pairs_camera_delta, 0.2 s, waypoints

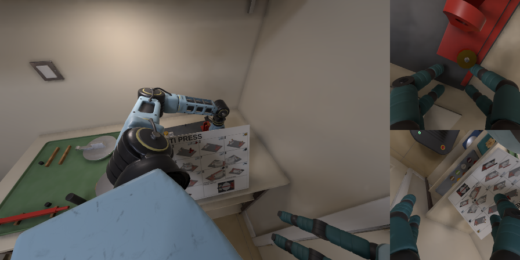R 197 196 203, -19 40 90, -82 -57 8, 112, tips 19 -66 131, 19 66 131, -19 66 131, -19 -66 131. L 117 56 760, 0 69 72, 75 -47 46, 37, tips 19 29 132, 19 -24 131, -19 -24 131, -19 25 131. Base. Head 60 46. Camera 1438, 0 -69 -72

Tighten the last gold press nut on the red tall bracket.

R: position x=-1 y=+2 z=-3 rotation rx=+0.1 ry=+0.0 rz=+0.0 thumb thumb_x=+0 thumb_y=+0 thumb_z=+0 index index_x=+0 index_y=+0 index_z=+0 middle middle_x=+0 middle_y=+0 middle_z=+0 ring ring_x=+0 ring_y=+0 ring_z=+0 | L: position x=+26 y=-15 z=+12 rotation rx=-0.2 ry=+0.0 rz=+0.1 grip=-6 thumb thumb_x=+0 thumb_y=-6 thumb_z=-1 index index_x=+0 index_y=+0 index_z=+0 middle middle_x=+0 middle_y=+0 middle_z=+0 ring ring_x=+0 ring_y=+0 ring_z=+0 | base forward=+0 left=+0 turn_left=+0.0
